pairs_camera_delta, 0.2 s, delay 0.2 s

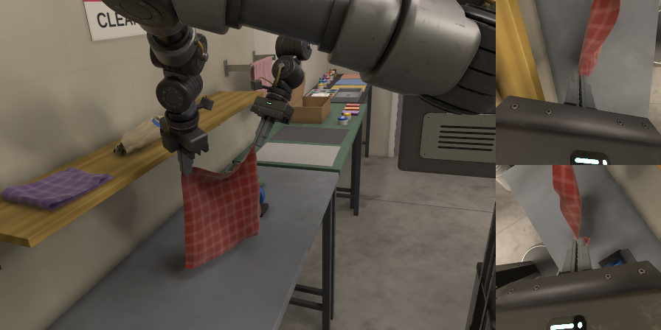R 30 -64 1017, -39 92 -1, -73 -30 62, 2. L -143 7 849, -6 74 67, 70 50 -50, 2. Base. Camera 637, -8 -92 -38

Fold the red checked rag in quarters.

R: position x=-16 y=+16 z=+28 rotation rx=-2.4 ry=-2.4 rz=+4.5 grip=-2 | L: position x=-18 y=+16 z=+26 rotation rx=+0.7 ry=-3.3 rz=+4.4 grip=-2 | base forward=+0 left=+0 turn_left=+0.0
